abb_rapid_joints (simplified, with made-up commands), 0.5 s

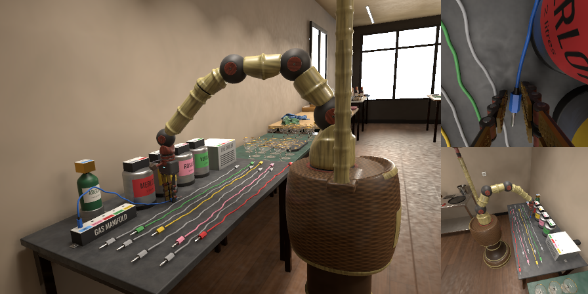R joints -13 35 44 57 0 44 116, 696 158 780, 1 0 -100, 97 -23 1, 23. Torso joints 207. Base. Camera -141 1105 1265, 50 -84 -21, -87 -50 -6
MoveAbsJ [-13.3,34.6,43.9,56.7,0.0,43.8,116.3], v10, fine, tool0;
g_MoveTo 22.7;
Set_torso [207.3];
Set_base [0.0,0.0,0.0];

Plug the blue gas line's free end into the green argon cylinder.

MoveAbsJ [-13.3,34.8,43.9,56.5,0.0,43.9,116.3], v10, fine, tool0;
g_MoveTo 0.0;
